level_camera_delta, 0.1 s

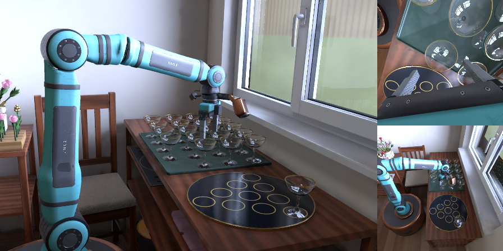R 91 383 1385, 0 100 -1, 44 1 90, 110. Base. Camera 1295, 1 25 97, 100 -3 0

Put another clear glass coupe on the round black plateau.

R492508512501500500500 B500500500
